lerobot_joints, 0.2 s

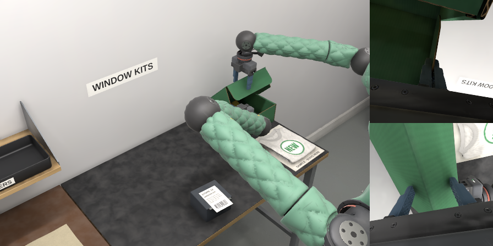R joints 103 38 -93 83 99 -96 -45, 898 -217 260, 1 0 -100, -100 -2 -1, 71. L joints 111 8 -127 102 12 -85 126, 892 -115 184, 100 2 -1, -2 100 1, 2. Torso joints 562. Base. Camera -202 983 1223, 63 -50 -59, -63 -78 -2
{"right_j1.pos": 103.4, "right_j2.pos": 37.6, "right_j3.pos": -92.7, "right_j4.pos": 83.0, "right_j5.pos": 98.8, "right_j6.pos": -95.7, "right_j7.pos": -45.5, "right_grip.pos": 65, "left_j1.pos": 110.5, "left_j2.pos": 7.5, "left_j3.pos": -127.2, "left_j4.pos": 102.1, "left_j5.pos": 12.4, "left_j6.pos": -84.8, "left_j7.pos": 126.2, "left_grip.pos": 2, "t1.pos": 561.7, "forward.pos": 0.0, "left.pos": 0.0, "turn_left.pos": 0.0}

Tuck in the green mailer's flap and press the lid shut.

{"right_j1.pos": 103.3, "right_j2.pos": 37.7, "right_j3.pos": -92.7, "right_j4.pos": 83.1, "right_j5.pos": 98.6, "right_j6.pos": -95.3, "right_j7.pos": -45.3, "right_grip.pos": 64, "left_j1.pos": 110.5, "left_j2.pos": 7.6, "left_j3.pos": -127.1, "left_j4.pos": 102.2, "left_j5.pos": 12.4, "left_j6.pos": -84.8, "left_j7.pos": 126.3, "left_grip.pos": 0, "t1.pos": 561.6, "forward.pos": 0.0, "left.pos": 0.0, "turn_left.pos": 0.0}
